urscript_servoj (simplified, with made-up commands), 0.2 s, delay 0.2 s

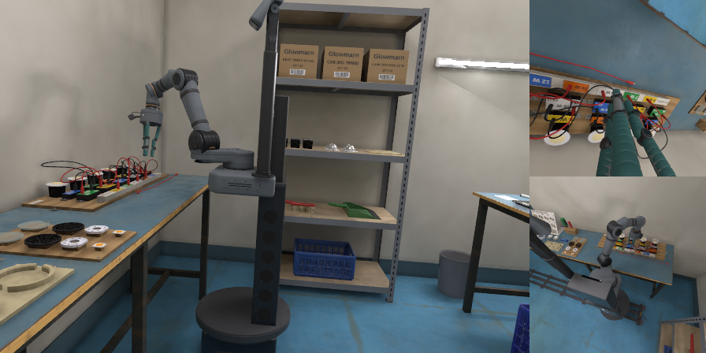R joints -29 66 21 88 -17 94 50, 494 -78 928, 1 22 -97, -88 46 10, 24. Torso joints 629. Base. Camera -146 1584 1124, 5 -99 -16, -100 -6 6
servoj([-0.5092, 1.1512, 0.3746, 1.5357, -0.3027, 1.6354, 0.8786])
rq_move(207)
set_torso([0.629])
set_base([0.000, 0.000, 0.0000])

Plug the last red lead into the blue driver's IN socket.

servoj([-0.4585, 1.2620, 0.5235, 1.6663, -0.0662, 1.7391, 0.6259])
set_base([0.000, 0.000, -0.0002])
